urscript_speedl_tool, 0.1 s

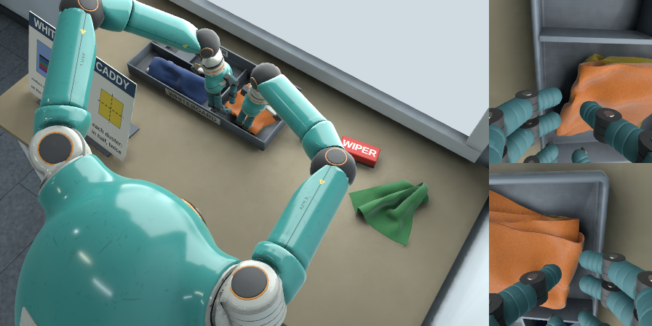R 47 1184 886, -13 96 23, -55 12 -82, 14, tips 0 -16 146, 12 15 147, -12 15 147. L -12 1181 929, 24 97 -2, 56 -12 82, 15, tips 0 17 146, 12 -15 147, -12 -16 147. Base. Camera 1264, 2 85 53, 100 -3 0

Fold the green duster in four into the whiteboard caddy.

speedl(in_tool([-0.001, 0.014, -0.137, -0.09, 0.25, 0.03]), a=5) # right
rq_move(225) # right
set_thumb([0.000, 0.000, 0.000]) # right
set_index([0.000, 0.000, 0.000]) # right
set_middle([0.000, 0.000, 0.000]) # right
speedl(in_tool([0.025, -0.017, -0.130, 0.16, 0.15, -0.02]), a=5) # left
rq_move(225) # left
set_thumb([0.000, 0.000, 0.000]) # left
set_index([0.000, 0.000, 0.000]) # left
set_middle([0.000, 0.000, 0.000]) # left
set_base([0.000, 0.000, 0.00])
